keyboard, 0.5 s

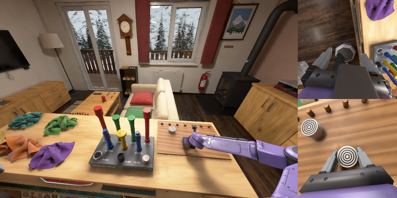R 288 673 454, 6 85 53, 99 0 -12, 59. L -534 381 110, 0 100 0, 48 0 88, 94. Base. Camera 712, 0 54 84, 100 0 0

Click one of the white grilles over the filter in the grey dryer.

R> a7 r19 s4 q1 x11
